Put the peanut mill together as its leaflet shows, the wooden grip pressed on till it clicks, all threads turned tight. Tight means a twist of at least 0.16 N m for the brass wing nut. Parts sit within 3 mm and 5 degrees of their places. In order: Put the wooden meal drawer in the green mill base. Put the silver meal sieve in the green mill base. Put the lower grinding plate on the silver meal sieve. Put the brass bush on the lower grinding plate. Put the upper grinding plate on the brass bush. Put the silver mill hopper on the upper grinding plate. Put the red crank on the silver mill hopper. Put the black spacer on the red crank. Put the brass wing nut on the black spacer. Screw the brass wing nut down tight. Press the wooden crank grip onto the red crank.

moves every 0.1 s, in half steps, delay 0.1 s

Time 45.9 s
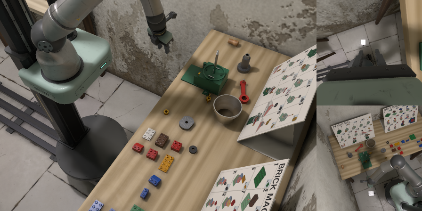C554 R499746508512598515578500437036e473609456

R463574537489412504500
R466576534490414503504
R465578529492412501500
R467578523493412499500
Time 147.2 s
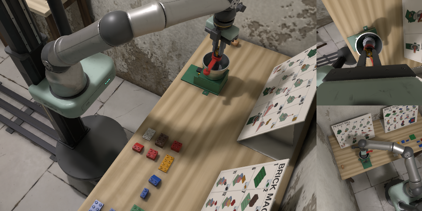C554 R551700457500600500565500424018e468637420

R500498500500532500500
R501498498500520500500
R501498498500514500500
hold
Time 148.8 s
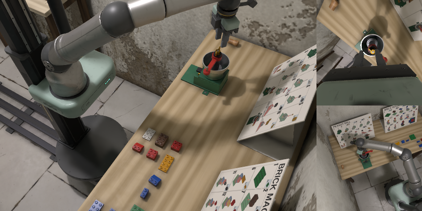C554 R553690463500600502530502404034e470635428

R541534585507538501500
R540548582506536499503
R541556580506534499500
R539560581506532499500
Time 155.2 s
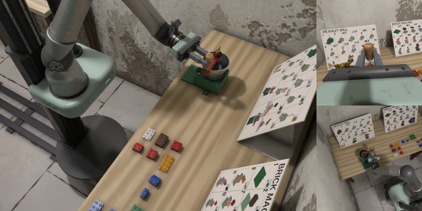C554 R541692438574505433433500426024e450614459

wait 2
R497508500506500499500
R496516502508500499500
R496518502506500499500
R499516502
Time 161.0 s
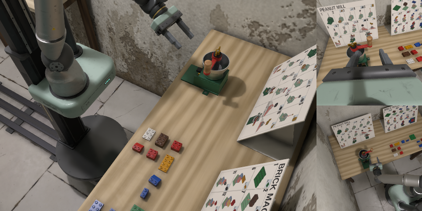C554 R521687457566547441433500425060e420603458

hold
hold
hold
hold
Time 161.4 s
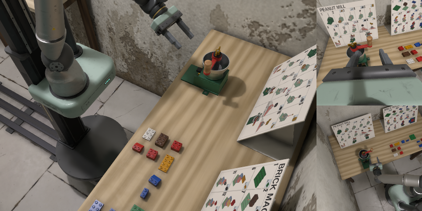C554 R521687457566547441433500425060e420603458

done
